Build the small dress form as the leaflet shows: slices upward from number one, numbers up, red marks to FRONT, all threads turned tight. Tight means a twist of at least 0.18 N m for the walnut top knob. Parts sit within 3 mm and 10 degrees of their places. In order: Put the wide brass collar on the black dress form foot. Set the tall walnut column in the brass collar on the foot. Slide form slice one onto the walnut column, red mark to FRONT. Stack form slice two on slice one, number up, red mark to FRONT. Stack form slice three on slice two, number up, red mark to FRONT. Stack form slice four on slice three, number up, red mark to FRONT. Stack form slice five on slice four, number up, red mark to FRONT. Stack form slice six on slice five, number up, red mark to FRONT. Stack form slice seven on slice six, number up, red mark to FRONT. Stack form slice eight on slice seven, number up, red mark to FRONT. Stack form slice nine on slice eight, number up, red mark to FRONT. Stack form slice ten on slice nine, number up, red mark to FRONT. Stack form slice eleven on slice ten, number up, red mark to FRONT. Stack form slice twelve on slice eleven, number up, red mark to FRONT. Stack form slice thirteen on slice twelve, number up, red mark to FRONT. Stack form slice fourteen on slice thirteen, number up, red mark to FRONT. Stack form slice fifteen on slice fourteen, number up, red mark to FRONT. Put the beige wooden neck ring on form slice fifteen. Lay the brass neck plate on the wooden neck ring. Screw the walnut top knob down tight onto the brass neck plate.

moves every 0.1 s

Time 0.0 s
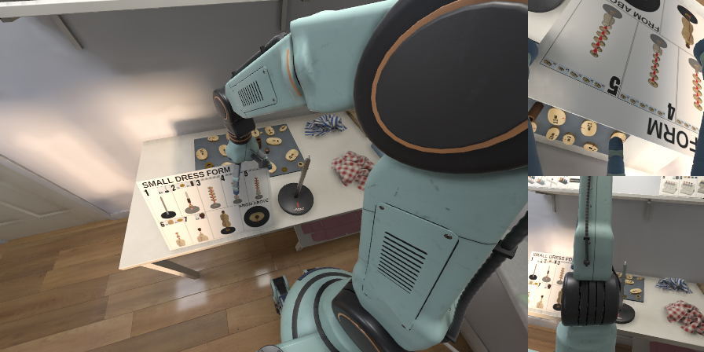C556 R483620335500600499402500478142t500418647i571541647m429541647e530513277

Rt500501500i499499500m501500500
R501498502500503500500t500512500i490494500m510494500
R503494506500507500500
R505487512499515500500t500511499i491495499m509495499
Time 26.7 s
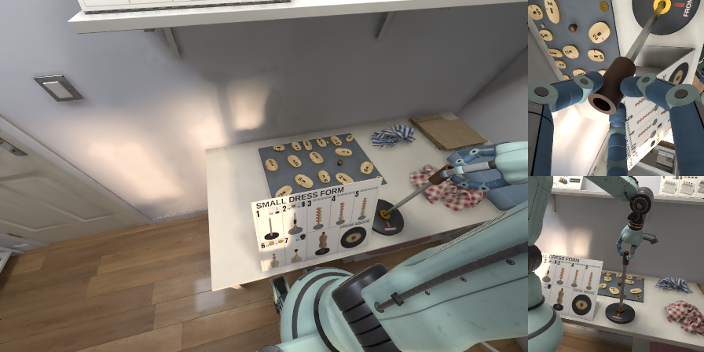C556 R626600317475590537455523414023t500478647i512507644m481513647e567509264

R500525500
R500530500
R501533500
R501535500
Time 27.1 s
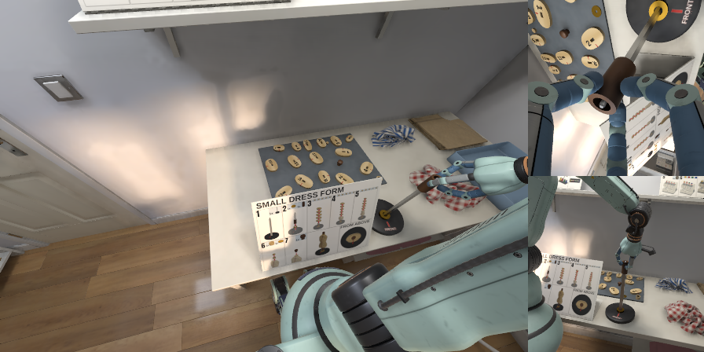C556 R626612317475590537455523414023t500478647i512507644m481513647e572511267

R500538500
R500541501
R501542501501500500500
R501544500
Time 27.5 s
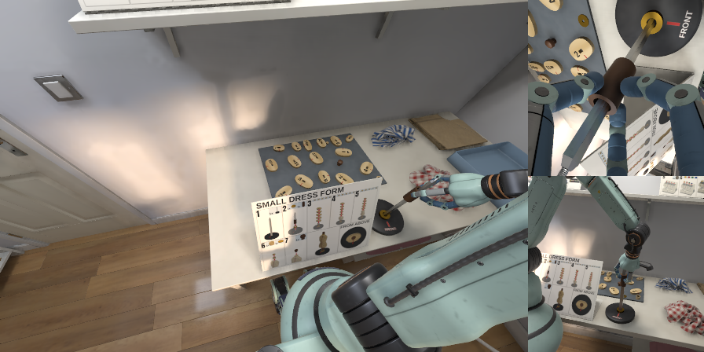C556 R626630317475589537455523414023t500478647i512507644m480513647e581515271

R501545500
R500545501
R500544501
R501542500
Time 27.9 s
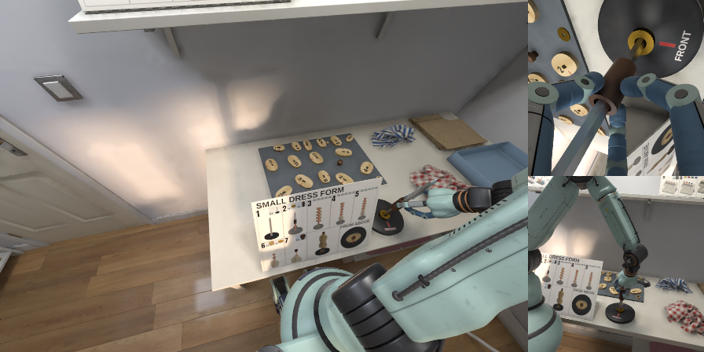C556 R626649317475589537455523414023t500479647i512507644m480514647e593523278

R501536500
R501527501
R500517501
R500509500t500504499i501500501m505494498
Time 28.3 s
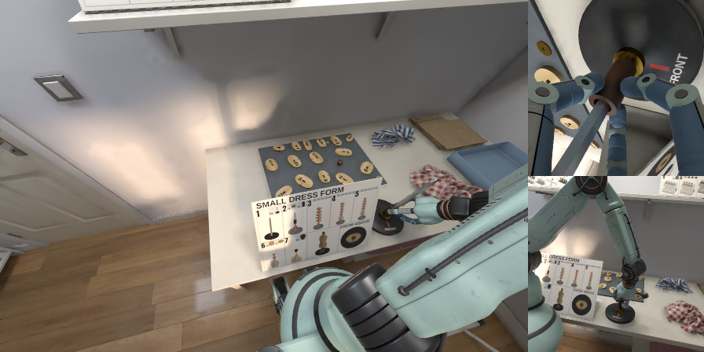C556 R626662317475589537455523414024t500479647i512507644m480514648e600530281

Rt500501499i501500500m502498499
R501501501t500499500m499500500
Rt500497500i502502500m497501500
R500500500t500495500i504503500m496502500
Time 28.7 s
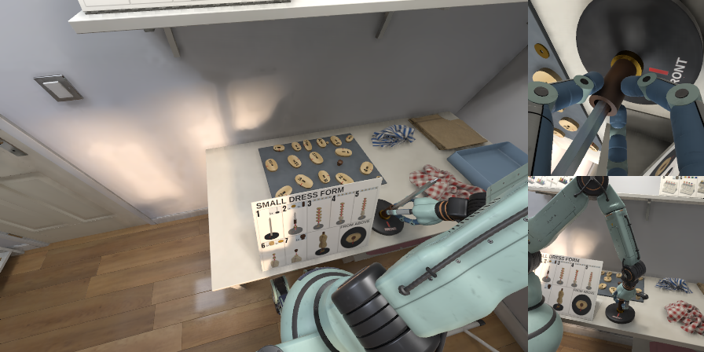C556 R626663317475589537455523414026t500478647i512507644m478515648e601530282

Rt500491500i511507502m492503499
Ri512506502m493502499
Ri510505502m497499499
Ri506503501m501498499
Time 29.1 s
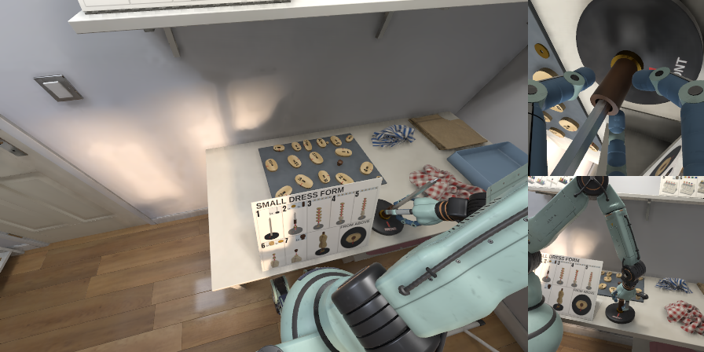C556 R626662317475589537455523414045t500469647i524514646m471517647e601530282

hold
hold
hold
R501497499
R502495498
